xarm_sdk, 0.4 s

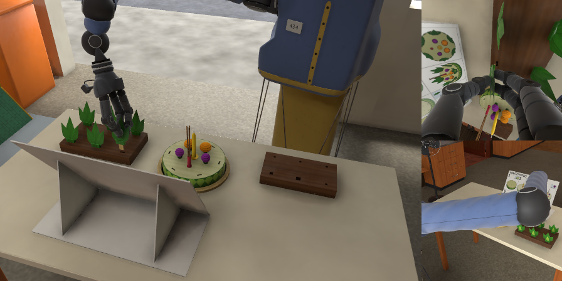R 838 -327 912, 19 38 -91, -92 -25 -30, 0, tips 0 -11 176, 15 11 178, -15 9 177. Base. Camera 1451 359 1542, -69 -41 -60, -52 85 2
arm.set_servo_cartesian([837.6, -327.1, 912.4, -161.8, 17.4, -69.2])
arm.set_gripper_position(0)
arm.move_thumb(0.0, -11.2, 175.8)
arm.move_index(15.2, 11.3, 177.9)
arm.move_middle(-15.2, 9.3, 177.4)
base.move(0.0, 0.0, 0.0)

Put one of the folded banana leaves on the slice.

arm.set_servo_cartesian([840.8, -307.9, 931.0, -161.9, 17.6, -76.5])
arm.move_thumb(0.0, 4.0, 168.7)
arm.move_index(15.2, -2.8, 171.8)
arm.move_middle(-15.2, -1.0, 173.1)
base.move(0.1, 0.1, 0.0)
